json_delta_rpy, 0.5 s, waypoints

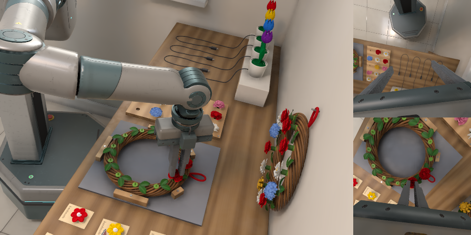R 470 -642 68, 0 -1 -100, 98 18 0, 13. L 440 -9 313, 0 0 -100, 0 100 0, 128. Camera 346 -1194 728, 14 75 -65, 99 -8 12

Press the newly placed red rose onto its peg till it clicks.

{"right": {"position": {"x": 29.3, "y": 45.3, "z": 15.8}, "rotation": {"roll": 0.3, "pitch": -0.2, "yaw": 16.4}, "grip": 0.39}, "left": {"position": {"x": 1.3, "y": -1.4, "z": -0.2}, "rotation": {"roll": 0.1, "pitch": 0.1, "yaw": 0.0}}}
